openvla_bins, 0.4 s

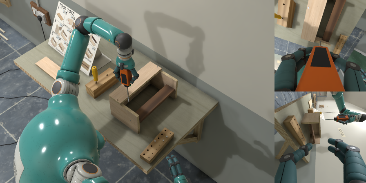R 150 316 1640, -32 -72 61, -3 -64 -77, 41, tips 0 -30 145, 12 28 147, -12 28 147. L -49 -57 1721, 3 67 75, 90 31 -31, 35, tips 0 26 145, 12 -26 146, -12 -26 146. Base. Camera 1605, -3 -65 -76

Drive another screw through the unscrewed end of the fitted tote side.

128 128 128 128 128 128 83 128 128 128 128 128 128 128 128 128 88 108 133 130 162 166 40 128 128 128 128 128 128 128 128 128 128 128 128
